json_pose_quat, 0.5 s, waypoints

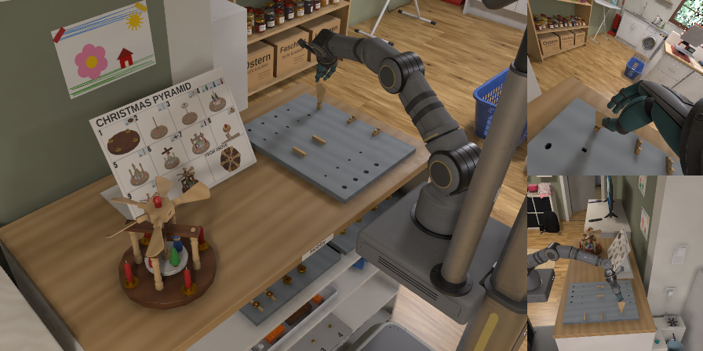R 658 -221 145, 35 6 -94, 3 -100 -5, 18, tips 13 24 104, 20 54 105, 5 55 105. Base. Camera -309 976 971, 56 -54 -63, -69 -72 1
{"arm": {"position": [0.658, -0.221, 0.145], "rotation": [0.029, -0.984, -0.008, -0.176], "gripper": 0.018, "thumb": [0.013, 0.024, 0.104], "index": [0.020, 0.054, 0.105], "middle": [0.005, 0.055, 0.105]}, "base": [0.000, 0.000, 0.000]}

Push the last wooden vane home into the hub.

{"arm": {"position": [0.660, -0.231, 0.090], "rotation": [-0.001, -0.985, -0.007, -0.171]}}
